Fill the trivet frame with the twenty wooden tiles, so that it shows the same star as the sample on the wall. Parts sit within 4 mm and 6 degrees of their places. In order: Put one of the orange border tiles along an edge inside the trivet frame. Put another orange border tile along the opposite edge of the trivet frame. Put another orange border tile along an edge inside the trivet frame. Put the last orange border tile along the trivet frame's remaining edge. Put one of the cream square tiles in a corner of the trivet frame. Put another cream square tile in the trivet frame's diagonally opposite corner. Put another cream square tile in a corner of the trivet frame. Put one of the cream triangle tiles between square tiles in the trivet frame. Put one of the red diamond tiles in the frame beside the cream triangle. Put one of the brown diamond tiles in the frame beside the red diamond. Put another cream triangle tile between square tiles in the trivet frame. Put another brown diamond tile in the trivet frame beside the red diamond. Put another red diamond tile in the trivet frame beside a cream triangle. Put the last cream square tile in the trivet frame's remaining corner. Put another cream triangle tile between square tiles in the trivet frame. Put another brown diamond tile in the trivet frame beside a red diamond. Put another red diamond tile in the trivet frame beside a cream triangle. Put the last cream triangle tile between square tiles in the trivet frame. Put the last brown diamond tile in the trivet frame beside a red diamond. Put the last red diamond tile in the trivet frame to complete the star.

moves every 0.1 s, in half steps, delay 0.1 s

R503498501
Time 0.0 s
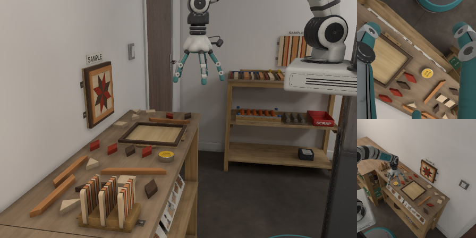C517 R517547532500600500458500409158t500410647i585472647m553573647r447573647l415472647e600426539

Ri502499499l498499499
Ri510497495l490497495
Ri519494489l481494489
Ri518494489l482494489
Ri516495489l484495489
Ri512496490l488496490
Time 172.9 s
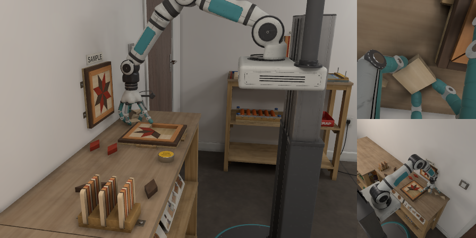C517 R445611603500600500418500443053t500466646i611464631m520528646r480528646l389464631e510472584

R506460498500502502500i493502506l506502505
R517438491500508500500i494502505r501497500l506502505
R535426480502518500500i494502505l506502505
R559440460502540498500i497501502r501497499l506502504
R582464442502562496500m499496499l506502504
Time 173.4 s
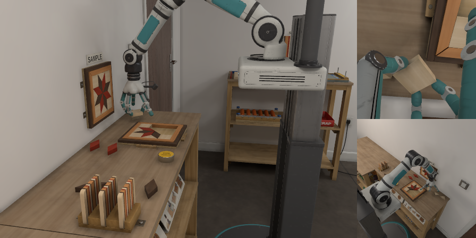C517 R453597599500600501409501458053t500466646i602467638m519528646r480528646l398467638e517457580

R596488435500574494500l506502504
R598502433500576494500i502500499l506502504
R598512433500564496500
R596518437500546496500
R584522444498524498500
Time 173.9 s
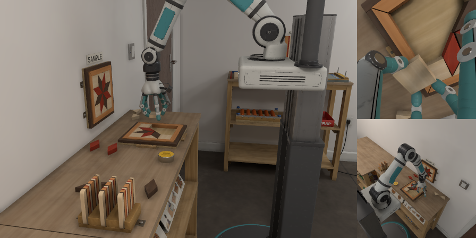C517 R478598580504600500401504516053t500466646i601468639m520528646r480528646l405469643e525446572

R569522453498508498500
R552520466
R537514478
R521506491
hold
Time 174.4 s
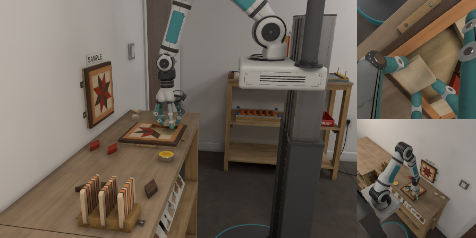C517 R491602572505600499402505520053t500466646i601467639m520528646r480528646l406470643e525445568

R502498502
hold
R500500500
R498506502498500494500
R498514502495500488500
R496518498495500482500
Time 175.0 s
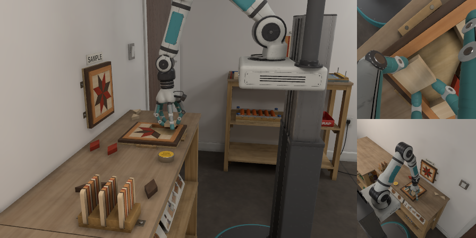C517 R490604572508600498402509520053t500466646i601467639m520528646r480528646l406470643e524446568

R494520496495500480500
R496516498497500484500
R500512502497500492500
hold
R502500502
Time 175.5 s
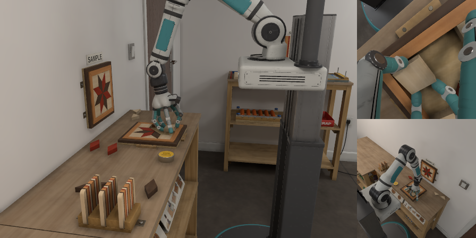C517 R490608571521598494404522519053t500466646i601467639m520528646r480528646l406470643e518453569

R502498502500500500500
hold
Rt500504498m499497499r500497499
Rt500501500m500499500r500499500
Rt500499500i501500500m500501500r500501500
Rm501501500r500501500
Rt500499500m501501500r499501500
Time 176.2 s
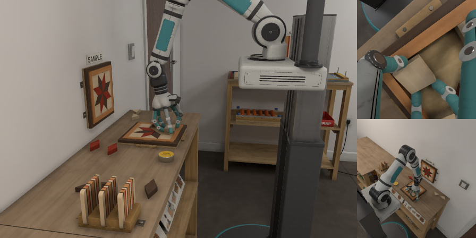C517 R490608571521598494404522519054t500465647i601468639m520529646r480529646l406470643e518454569

Rm501501500r499501500
Rt500497500i499500501m502502500r498502500
hold
Ri499500501r498502500
Rr498502500
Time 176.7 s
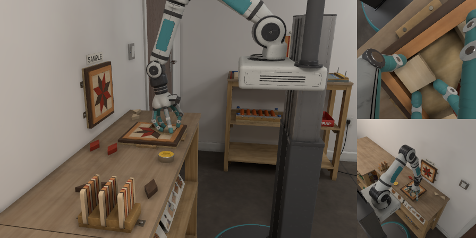C517 R490608571521598494404522519060t500462647i601468639m522531647r479530646l406470643e518454569

R502498500500498500500r498502500
R503494492502486500500
R507492487502472502500
R509492489502466502500i506498496m501501500l492497495
R510496497500466500500t500499500l488496492
R512498503500466500500r500500501l485495489
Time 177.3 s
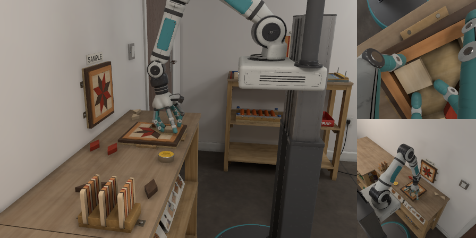C517 R490607569521598500402521503062t500461647i602467639m522531647r477532646l405469642e518452566

R511500507500464500500i504498497l490497492
R507498510500464500500i504498497l492497493
R507498512500468500500i504498496
R511498517500482500500i505499496
R517498521500494500500
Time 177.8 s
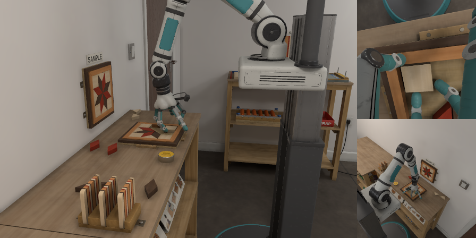C517 R492607571520598507407521469063t500460647i607465634m523532647r477532647l388464630e519451565

R513498515
Ri504499496
R498496498i503499497
R496492494
R496484494498500504500i504498496
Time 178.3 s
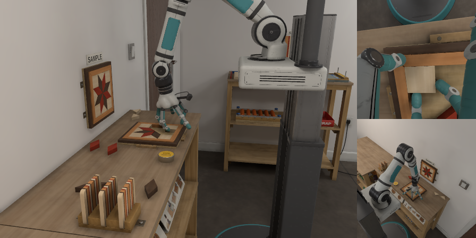C517 R494607573520598507407521469064t500460647i610465632m523533647r477532647l388463630e520451566

R500476498497500510500
R504468502495500518500
R506466504493500522500i501500499
R504478504495500514500
hold
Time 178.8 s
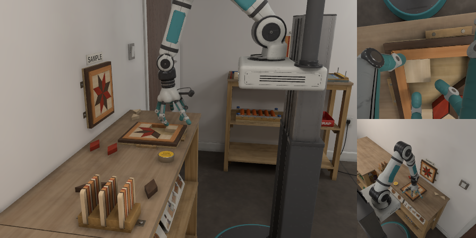C517 R493600573507600503406508468064t500460647i612463630m523532647r477532647l388463630e528443567

R500498502i501499498
Ri502499498
R502498504t500498500i503499497m501501500r499501500
R493496518500502500500t500497500i502499498m502502500r498502500
R480494537498506502500i502500498
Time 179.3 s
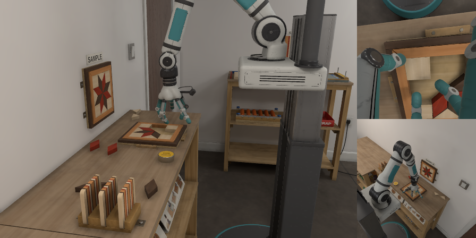C517 R493600573507600503405507468065t500460647i612464630m524533647r476533647l388463630e528443568

R468492558498510502500t500499500m501501500
R459492575500512502500
R452492585500516502500i503499497
R448492590500518502500
R446494594500520502500
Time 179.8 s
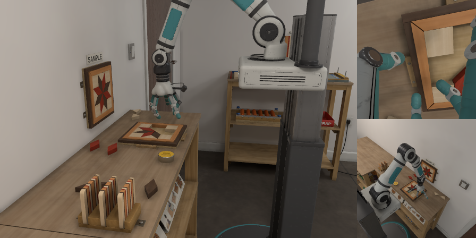C517 R482598591505600501402505479069t500458647i611464631m525534647r475534647l388463630e526447579

R448498594500522504500i502499498
R448502594500522504500
R446504594500522504500
R446508594500522504500
R448510592502522504500
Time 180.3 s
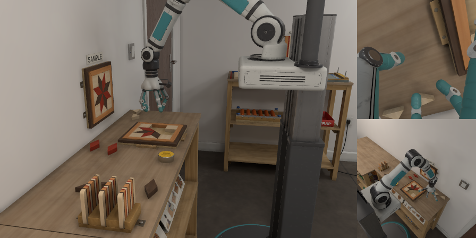C517 R468598614503600499400503497069t500458647i613463629m525534647r475534647l388463630e523454589

R448512592502520504500
R448514590502518504500
R453514581500516502500
R459514571500512502500
R468512554502508504500
